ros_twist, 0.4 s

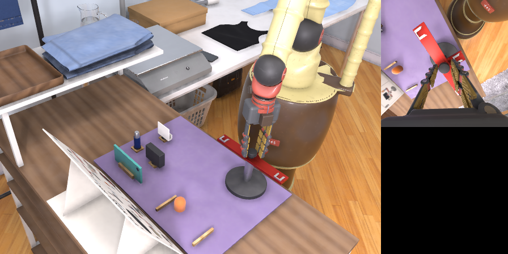R 467 -17 978, 0 0 -100, -63 77 0, 38. Camera 1341 134 1741, -72 -30 -62, -42 91 5

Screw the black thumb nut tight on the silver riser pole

twist: {linear: {x: 0.000, y: 0.000, z: -0.001}, angular: {x: 0.00, y: 0.00, z: 0.02}}
gripper: {position: 0.021}
